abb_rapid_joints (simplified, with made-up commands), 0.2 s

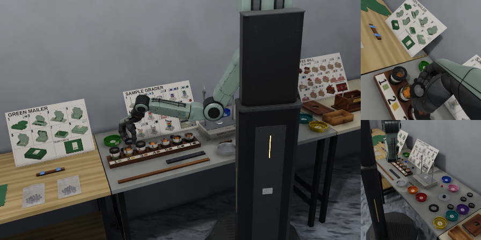R joints -87 25 80 -26 -78 44, 183 641 109, 1 0 -100, 73 68 1, 47, tips 20 21 149, 31 88 150, 8 88 149, -13 51 67. Torso joints 667. Base. Camera -1434 398 957, 91 -2 -42, -5 -100 -6
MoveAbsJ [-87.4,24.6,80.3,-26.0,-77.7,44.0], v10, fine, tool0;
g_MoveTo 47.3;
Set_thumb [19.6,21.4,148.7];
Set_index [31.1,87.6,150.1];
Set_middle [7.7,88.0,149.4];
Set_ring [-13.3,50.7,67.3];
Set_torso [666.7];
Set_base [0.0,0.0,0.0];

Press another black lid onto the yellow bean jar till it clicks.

MoveAbsJ [-89.3,27.0,76.4,-28.0,-78.4,48.4], v100, fine, tool0;
g_MoveTo 32.8;
Set_thumb [20.7,36.9,146.5];
Set_index [30.1,79.6,148.8];
Set_middle [7.7,81.1,147.4];
Set_ring [-13.3,50.7,67.2];
